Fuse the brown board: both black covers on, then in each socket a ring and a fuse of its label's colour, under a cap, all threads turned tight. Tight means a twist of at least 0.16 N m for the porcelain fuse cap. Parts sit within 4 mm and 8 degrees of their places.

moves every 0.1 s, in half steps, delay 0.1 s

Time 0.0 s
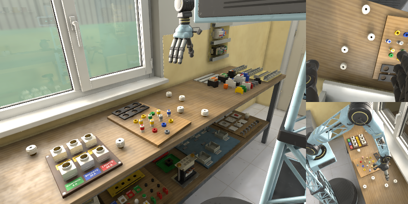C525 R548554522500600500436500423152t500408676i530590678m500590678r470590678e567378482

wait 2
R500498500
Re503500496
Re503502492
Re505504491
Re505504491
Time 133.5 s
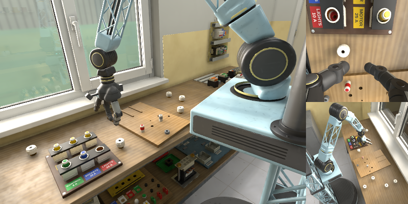C525 R459602436499600500439499579030t500472676i530625657m500526678r470625657e515434414

R595508543500498498500
R591514540500496498500
R582522537
R555528524
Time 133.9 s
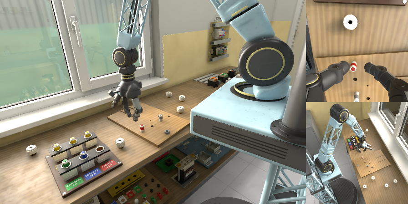C525 R477604443500600500437500578030t500472676i530625657m500526678r470625657e521431420

R531528512500500500500
R512518504
hold
hold
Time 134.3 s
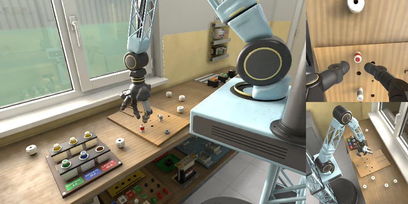C525 R485609447500600500437500577030t500472676i530625657m500526678r470625657e522433425

hold
R498510502
R497524504
R498538502
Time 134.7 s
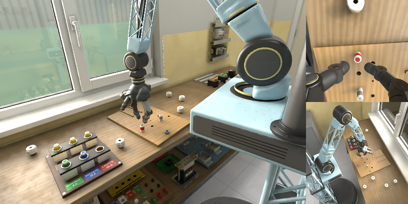C525 R485610447500600500437500577030t500472676i530625657m500526678r470625657e521433425

R500546500
R502542500
R500530502
R500514500
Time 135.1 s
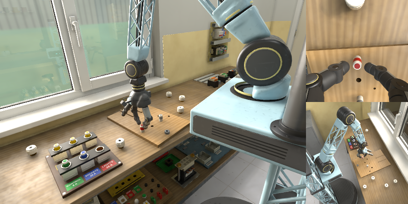C525 R484619447500600500437500577030t500472676i530625657m500526678r470625657e514440429

hold
hold
hold
R500500500500498500500t500503500m500496499
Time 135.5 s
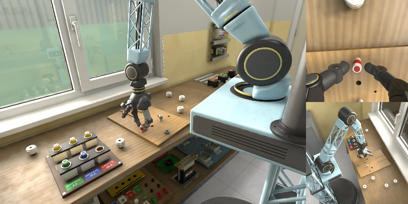C525 R484621447500600500437500577030t500472676i530625657m500526678r470625657e513441430

Rt500504500m500494499
R500500500500498500500m500494500
Rt500504500m500495500
Rt500504500m500496500
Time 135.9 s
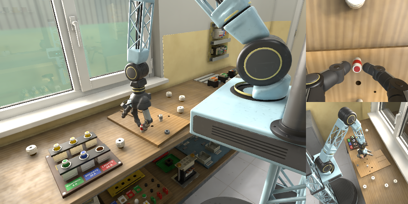C525 R484621447500600500436500577022t500475676i530625657m500521678r470625657e513441430

Rt500504500m500495500
Rt500501500m500498499
R500498500t500502499i500497502m500494498r500497503
R500490500t500505498i500493506m500490496r500493506
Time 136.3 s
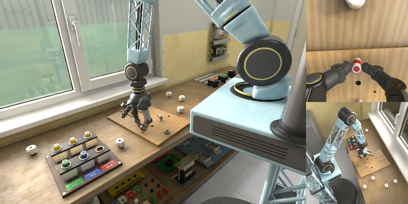C525 R484621447500600500436500577018t500478676i530625657m500519679r470625657e513441430

R500480500t500507497i500493506m500488495r500493506
R500466500t500508498i500492506m500488496r500493506
R500454498i500492506r500492506
R491436491t500507498i500492506r500492506
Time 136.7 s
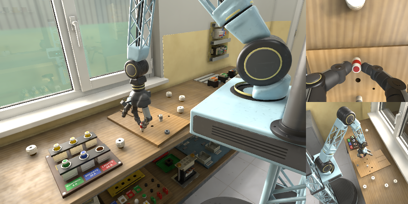C525 R484617447500600500436500577016t500478675i530617663m500517678r470618662e516438428

R481422479i500492505r500492506
R461430460i500492505r500492505
R443448442i500492505
R431470430i500492505r500497502
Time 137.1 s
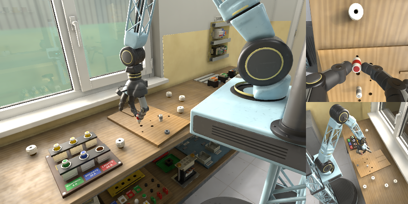C525 R480602443499600500436499577016t500478676i530607670m500518678r470609669e524429419

R427484426i500492504r500496502
R429496424
R427500424500502500500r500497501
R427502424i500496501r500497501
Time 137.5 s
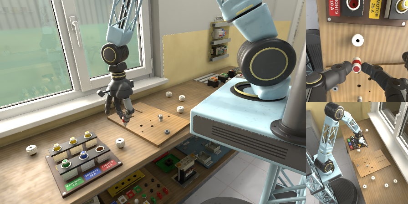C525 R465598427500600500436500577016t500478676i530598675m500518678r470603673e520429407

R427502426r500496502
R431506428i500498501r500495502
R436508435r500495502
R454512451
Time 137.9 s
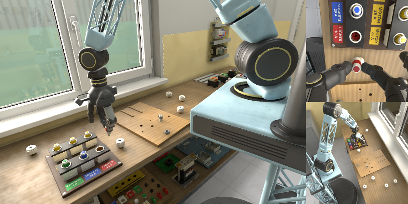C525 R449598411500600501437500577016t500478676i530594676m500518678r470599675e512433398

R472512470
R488508486
hold
hold
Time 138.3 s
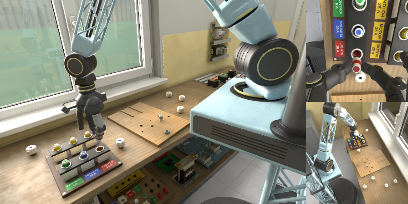C525 R442601404500600501436500577016t500478676i530595676m500518678r470596676e507437394

hold
hold
R498512500
R498528500
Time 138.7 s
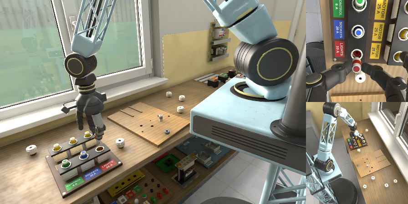C525 R442601404500600500436500577016t500478676i530595676m500518678r470596676e507437394

R500546502
R500552502
R500542500
R500530500
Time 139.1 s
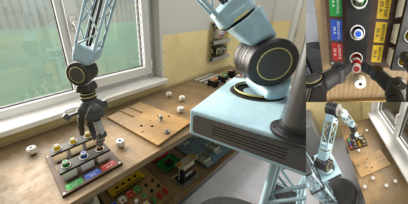C525 R442611404500600500436500577016t500478676i530595676m500518678r470596676e500443395

R502522500
R502518500
R500510500
hold
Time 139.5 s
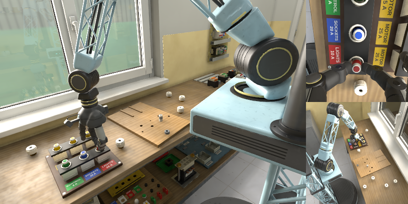C525 R442615404500600500436500577016t500478676i530595676m500518678r470596676e498445395

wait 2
Rt500504499m500494498
R502500500500498500500t500499500m500499500
Rm500501500
R500500500t500499500
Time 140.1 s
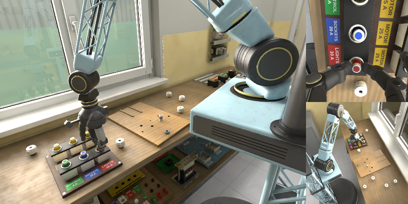C525 R442615404500600500436500577017t500478676i530595676m500518678r470596676e498445395

Rt500499500m500501500
R500498500t500499500m500501500
R500484500t500495500i500502499m500505500r500502499
R496468501500496500500t500491500i500515492m500509500r500515492
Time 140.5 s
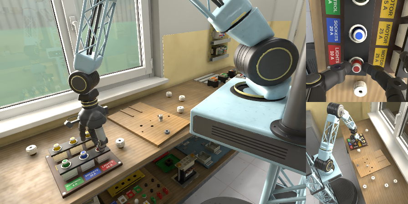C525 R442615404500600500436500577020t500476676i530595676m500520678r470596676e498445395

R477450505500476500500t500489500i500520489m500512500r500520488
R453444508498452500500t500488500i500520488m500512500r500520488
R426458512498430500500t500492500i500516489r500514490
R409478518500414500500t500496500i500511491r500510492
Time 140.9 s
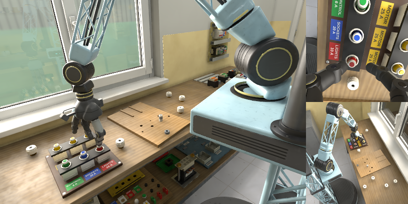C525 R437606405500600500423500564041t500466676i530613666m500531678r470613666e502441398

R405492518500408500500r500506495
R409496516500406500500
R415498517498406502500i500502498r500502498
R419500515498406502500
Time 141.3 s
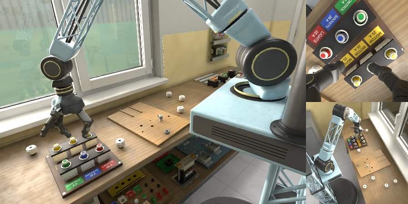C525 R417603408501600500400501503049t500462676i530623658m500535678r470624658e496449409

R419502515500406502500
R420502513500408502500
R422502512500410502500r500503497
R423500514500410502500r500503497
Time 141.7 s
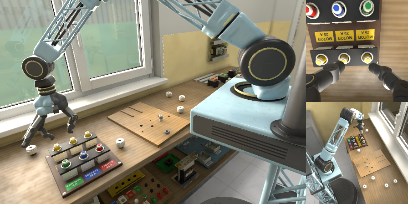C525 R400603411501600500422501438049t500462676i530624657m500535678r470620661e489461420

R426500512498412502500
R428502513498416502500r500503497
R427504514500420502500r500503497
R426504512500424502500r500506495
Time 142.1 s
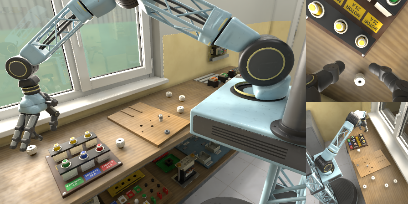C525 R384603414501600500476500403049t500462676i530624657m500535678r470619662e483476428

R424508512500426502500r500507494
R420516513499428504500
R421520514499432504500
R442526508502448502500
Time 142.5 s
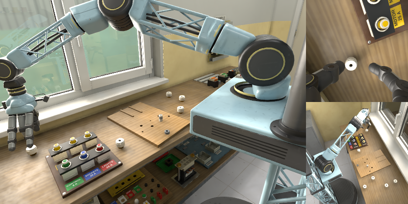C525 R367604417501600499531499405049t500462676i530624657m500535678r470624658e475494429

R467528504502468502500
R486518500502484502500
R496506501
hold
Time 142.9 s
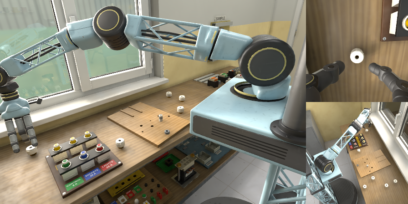C525 R359609419501600500556500417049t500462676i530624657m500535678r470625657e469508425

hold
R500514498
R498532498
R498554498
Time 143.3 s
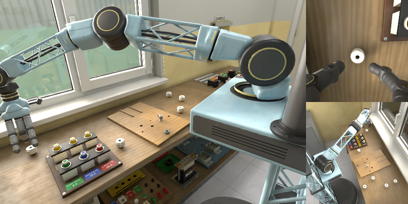C525 R359610419500600500556500417049t500462676i530624657m500535678r470625657e469508425

R498564500
R500554500
R502538500
R502518500
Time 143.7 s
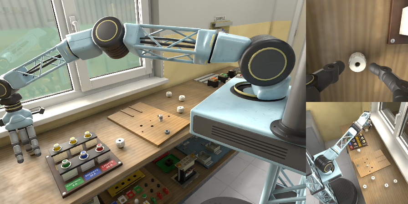C525 R358622419501600500556500417049t500462676i530624657m500535678r470625657e468516424

hold
R500500500
hold
Rt500502500m500497500
R500500500500498500500t500506500m500494500
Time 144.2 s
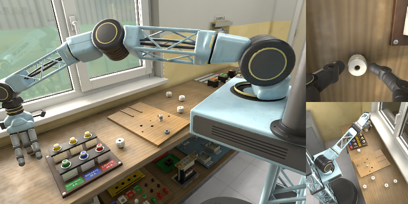C525 R359625419500600500556500417049t500462676i530624657m500535678r470625657e467517424

hold
Rt500506500m500494500
Rt500506500m500494500
Rt500506500m500498500
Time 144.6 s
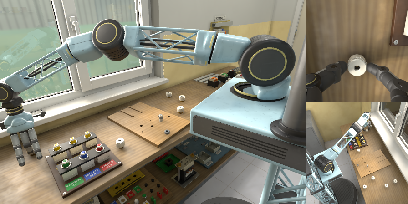C525 R359625418500600500557500418037t500468676i530624657m500529679r470625657e467518424

Rt500504499i500499501m500493498r500499501
Rt500508497i500494505m500486495r500496504
R500496500t500511496i500493506m500480493r500491507
R500484500i500492506r500491508
R500470500t500512496i500492506m500481494r500492506
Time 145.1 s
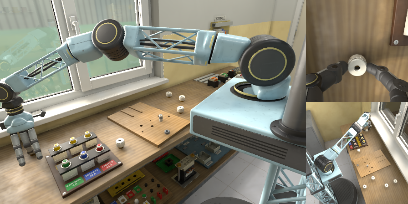C525 R358625419500600500557500418035t500470676i530620661m500528678r470621660e467518424

R502446500i500492506r500492506
R504426501500496500500i500492505r500492505
R517412496500484500500i500492505r500492505
R536418489498470500500i500492505r500492505e530420534
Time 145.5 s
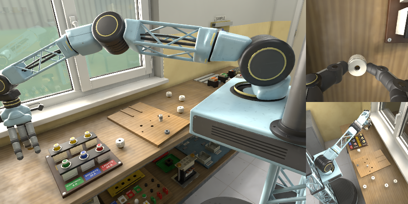C525 R359614419500600501558500418034t500470676i530611667m500528678r470611668e469510424

R557442481498458500500i500492505r500492505
R574466478500450500500i500492505r500493504
R586486473500442500500i500492504r500496502
R593492470498436498500
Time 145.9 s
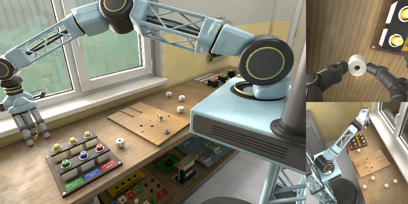C525 R370602415499600501579501438034t500471676i530602673m500528678r470601674e477492432

R595496472498440498500r500498501
R589498472498448498500i500497501r500498501
R570498477498462498500
R548500486498476498500
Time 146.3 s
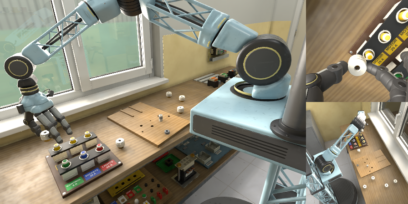C525 R389601409499600501597501477034t500471676i530596676m500528678r470599675e487478440

R525502493498488498500
R508500497
hold
hold
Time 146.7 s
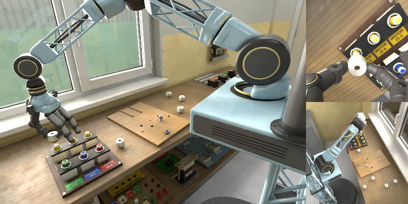C525 R396601407500600500599500489034t500471676i530594676m500528678r470598675e490475443

R498512502
R495526505
R495540505
R500542502
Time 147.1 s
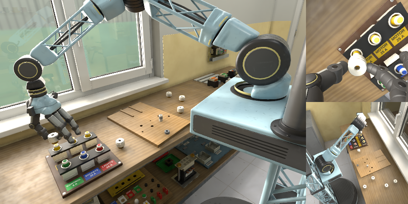C525 R395605408500600500599499488034t500471676i530594676m500528678r470598675e488478443

R502536500
R500524502
R500510502
hold
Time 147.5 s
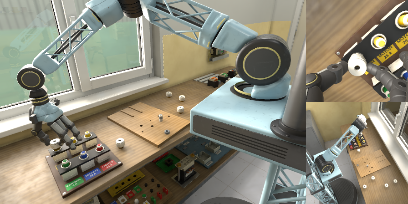C525 R395611407501600500599499488034t500471675i530594676m500528678r470598675e486481443

R500502502
hold
R500502502500506500500
R500502500500528500500e501496496
R500502500500554500500
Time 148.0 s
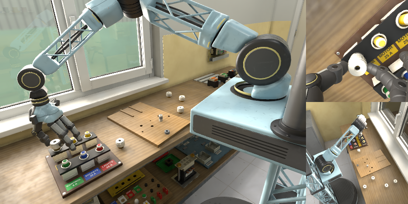C525 R395611407501600500599499487034t500471675i530594676m500528678r470598675e486481443

R500502500502576500500
R498502500502588500500
R498502498500594500500
R498502498500596498500
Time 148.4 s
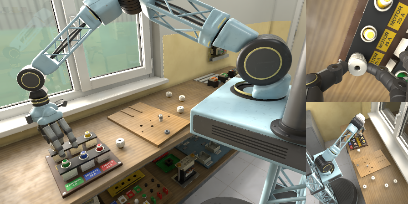C525 R395612407500600500580500440034t500471675i530594676m500528678r470598675e486477437

R498502498500596498500
R498502498500596500500
R498502500500598500500
R498502500500598498500
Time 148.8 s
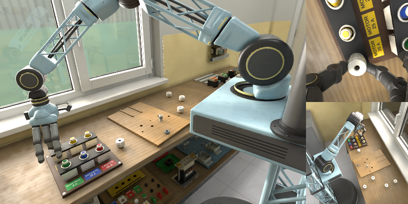C525 R395612408500600500522500403034t500470675i530594676m500527678r470598675e484473429

R496502497502598498500
R496502497502598500500
R496502499500598500500
R496502499500600500500
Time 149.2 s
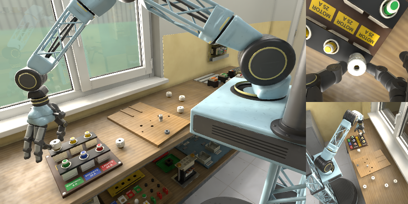C525 R395612408500600500452500412033t500469675i530594676m500526678r470598675e483470420

R496502499500602500500
R496502497500602500500
R498502500500602500500m500485496r500499500
R498502500502604500500
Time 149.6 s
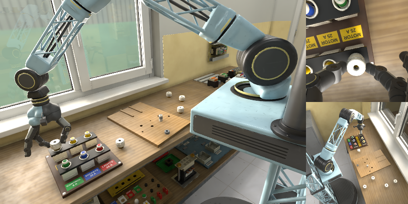C525 R395612408501600500405501469033t500468676i530594676m500525677r470598675e482468410

R496502499502604500500
R496502499500602500500m500486495r500498501
R496502499500602502500
R496502499502604502500
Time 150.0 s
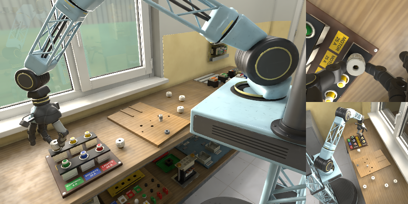C525 R395612409501600500410501543033t500468676i530594676m500524678r470597676e481467400

R496502497502604500500
R494502499502602500500
R494502499502602500500
R496502499502602500500
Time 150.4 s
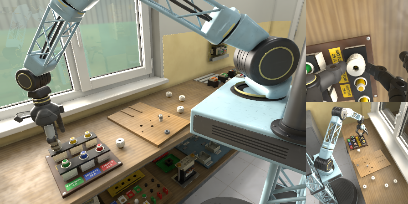C525 R396612408501600500464501593033t500468676i530594676m500524677r470595676e480467390

R496502499502602500500
R496502499502600500500
R496500499502598500500
R496500501502598502500
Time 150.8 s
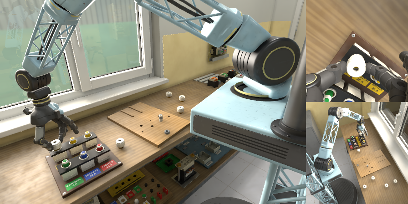C525 R396612408501600500537500593033t500469676i530594676m500525677r470595677e479469380

R496502501502598502500
R496500501500598500500
R496500501500598500500
R496502501500596500500
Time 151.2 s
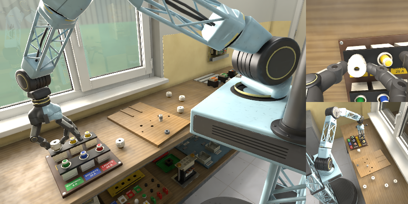C525 R396612407500600500589500545033t500471675i530594676m500526677r470595677e478472370

R498500502500588500500
R496500501500572500500
R498500502502552500500
R498500502502526500500
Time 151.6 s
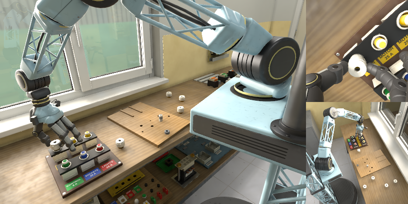C525 R395612407501600499598499483033t500472675i530594676m500528678r470595677e478476363

hold
R498500502500500502500
hold
hold
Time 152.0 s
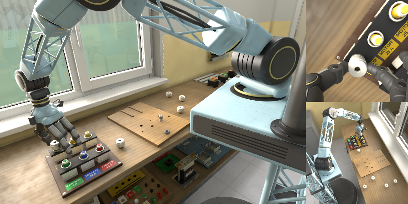C525 R395612407500600500596499471033t500472675i530594676m500528677r470595677e478477361

R498500500t500506498m500489497
R501500496500496502500t500501500m500498500
Rt500499500m500501500
R500500498500498500500
Rt500499500m500501500
